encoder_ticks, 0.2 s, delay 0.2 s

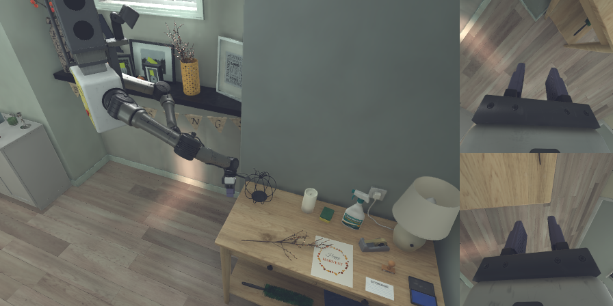R joints 58 58 -102 66 -111 67 62, 427 -589 231, -24 -37 -90, -60 -68 44, 40. L joints 68 -14 -118 85 -134 69 99, 360 -190 286, 35 -12 -93, -31 -95 0, 40. Torso joints 674. Base. Camera -178 -1506 1380, 43 66 -62, 83 -55 0
2706,2709,893,2797,782,2813,2750,40,2823,1890,703,3014,518,2831,3179,40,674,0,0,2048

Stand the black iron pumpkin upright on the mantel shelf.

2707,2709,893,2794,782,2814,2747,40,2823,1889,703,3010,519,2829,3177,40,674,30,-44,2052
